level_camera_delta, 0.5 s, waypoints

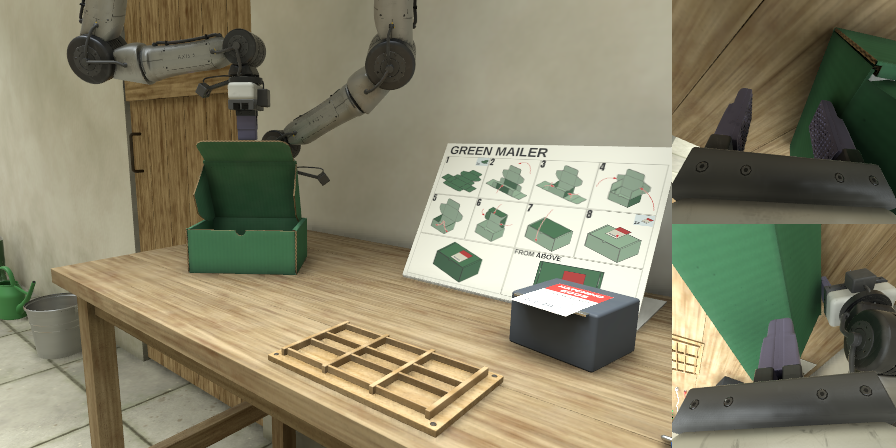R -188 6 1091, 0 100 0, 8 0 100, 0. L -129 205 1201, 0 100 0, -8 0 -100, 60. Base. Camera 291, 0 18 98, 100 0 0

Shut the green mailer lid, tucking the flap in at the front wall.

R498543488500500500500 L499501498500500500501 B500500500
